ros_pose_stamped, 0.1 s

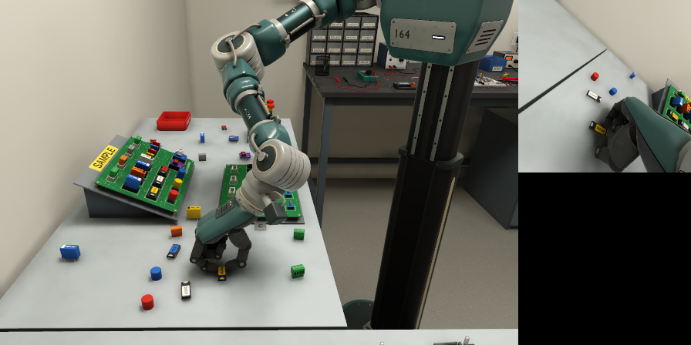R 570 -34 1, -1 0 -100, 79 -61 -1, 4, tips 17 32 107, 19 58 109, 6 44 74, -10 40 66, -21 39 60. Base. Camera 876 420 456, -59 -68 -44, -76 65 1
pose: {position: {x: 0.5703, y: -0.0336, z: 0.0005}, orientation: {x: -0.897, y: -0.442, z: 0.004, w: 0.001}}
gripper: {position: 0.0044}
thumb: {thumb_x: 0.0173, thumb_y: 0.0316, thumb_z: 0.1072}
index: {index_x: 0.0187, index_y: 0.0582, index_z: 0.1087}
middle: {middle_x: 0.0063, middle_y: 0.0438, middle_z: 0.0741}
ring: {ring_x: -0.0098, ring_y: 0.0404, ring_z: 0.0660}
little: {little_x: -0.0211, little_y: 0.0390, little_z: 0.0596}
base: {forward: 0.0000, left: 0.0000, turn_left: 0.000}

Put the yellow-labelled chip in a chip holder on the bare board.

pose: {position: {x: 0.5702, y: -0.0336, z: 0.0000}, orientation: {x: -0.897, y: -0.442, z: 0.005, w: 0.001}}
gripper: {position: 0.0000}
thumb: {thumb_x: 0.0173, thumb_y: 0.0346, thumb_z: 0.1042}
index: {index_x: 0.0187, index_y: 0.0552, index_z: 0.1057}
middle: {middle_x: 0.0063, middle_y: 0.0438, middle_z: 0.0721}
ring: {ring_x: -0.0098, ring_y: 0.0404, ring_z: 0.0640}
little: {little_x: -0.0211, little_y: 0.0390, little_z: 0.0576}
base: {forward: -0.0001, left: 0.0000, turn_left: 0.000}
